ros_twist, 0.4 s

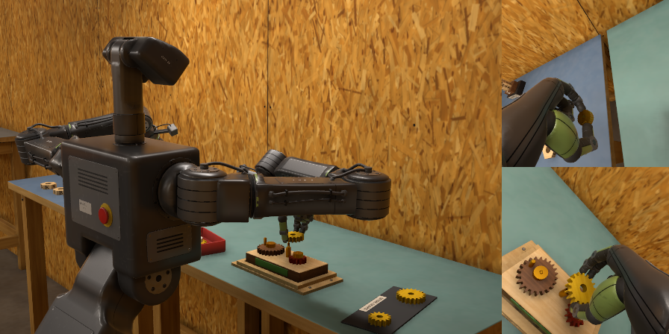R 446 -60 965, 5 1 -100, 98 20 5, 47, tips 15 15 124, 24 78 125, 6 76 125, -10 42 56, -22 42 51. L 425 450 1022, 0 -1 -100, -94 -34 1, 10, tips 18 -29 106, 18 -64 108, 7 -45 63, -10 -43 56, -22 -42 51. Base. Camera -696 -1158 1453, 66 72 -20, 74 -67 0

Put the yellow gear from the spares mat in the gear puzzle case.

right_twist: {linear: {x: -0.009, y: 0.019, z: -0.054}, angular: {x: -0.01, y: 0.01, z: 0.01}}
right_gripper: {position: 0.033}
right_thumb: {thumb_x: 0.000, thumb_y: 0.000, thumb_z: 0.000}
right_index: {index_x: 0.000, index_y: 0.000, index_z: 0.000}
right_middle: {middle_x: 0.000, middle_y: 0.000, middle_z: 0.000}
right_ring: {ring_x: 0.000, ring_y: 0.000, ring_z: 0.000}
right_little: {little_x: 0.000, little_y: 0.000, little_z: 0.000}
left_twist: {linear: {x: 0.000, y: 0.001, z: -0.001}, angular: {x: 0.00, y: 0.00, z: 0.00}}
left_gripper: {position: 0.000}
left_thumb: {thumb_x: 0.000, thumb_y: 0.000, thumb_z: 0.000}
left_index: {index_x: 0.000, index_y: 0.000, index_z: 0.000}
left_middle: {middle_x: 0.000, middle_y: 0.000, middle_z: 0.000}
left_ring: {ring_x: 0.000, ring_y: 0.000, ring_z: 0.000}
left_little: {little_x: 0.000, little_y: 0.000, little_z: 0.000}
cmd_vel: {linear: {x: 0.000, y: 0.000}, angular: {z: 0.000}}
